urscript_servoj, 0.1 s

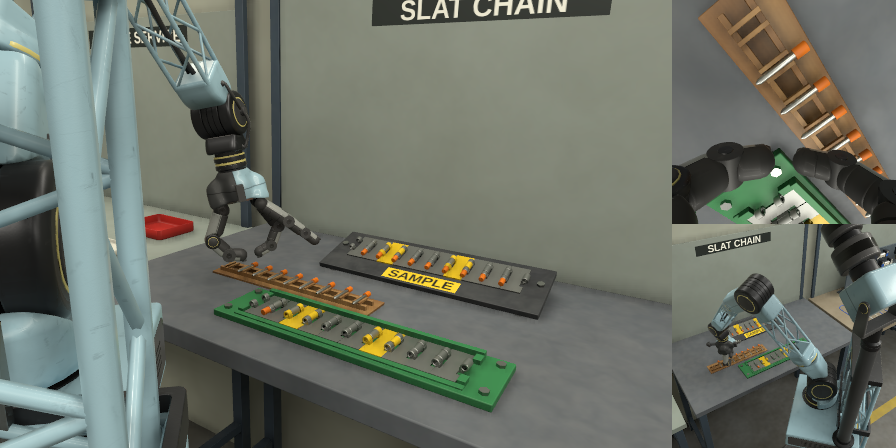R joints -6 32 -30 116 7 36 57, 592 -229 64, -7 -18 -98, 13 -98 17, 14, tips 0 -20 158, 30 125 157, 0 17 161, -30 125 157. Torso joints 504. Camera -375 -205 394, 95 -19 -26, -19 -98 2
servoj([-0.1126, 0.5508, -0.5269, 2.0231, 0.1175, 0.6351, 0.9996])
rq_move(232)
set_thumb([0.000, -0.020, 0.158])
set_index([0.030, 0.125, 0.157])
set_middle([0.000, 0.017, 0.161])
set_ring([-0.030, 0.125, 0.157])
set_torso([0.504])

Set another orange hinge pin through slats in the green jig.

servoj([-0.1404, 0.6427, -0.5939, 1.8936, 0.2258, 0.8004, 1.2649])
set_thumb([0.000, -0.019, 0.158])
set_middle([0.000, 0.017, 0.160])
set_ring([-0.030, 0.124, 0.157])
